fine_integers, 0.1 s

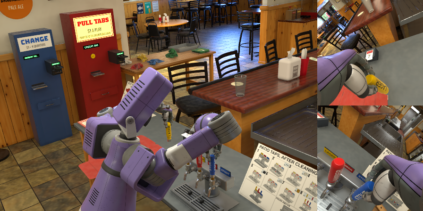R 461 -85 308, -2 1 -100, 100 8 -2, 22, tips 15 25 124, 24 61 125, 5 62 125, -10 43 56. L 504 323 336, 0 -1 -100, -91 -42 0, 22, tips 15 -27 124, 24 -65 125, 6 -65 125, -10 -43 55. Base. Camera -504 -1070 1143, 52 77 -37, 80 -59 -8
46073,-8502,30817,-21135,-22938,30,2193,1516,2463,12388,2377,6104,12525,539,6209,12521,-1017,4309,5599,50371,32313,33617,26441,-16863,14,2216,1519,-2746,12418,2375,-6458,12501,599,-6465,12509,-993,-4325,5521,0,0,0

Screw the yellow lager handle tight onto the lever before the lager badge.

46103,-8851,30817,-26499,-16457,-65,686,1539,4758,11690,2155,4897,12117,512,4931,11930,-1013,4227,5652,50389,32298,33569,26431,-16857,1,714,1611,-4942,11726,2210,-5404,12193,576,-5401,12086,-993,-4325,5521,1,-13,-2
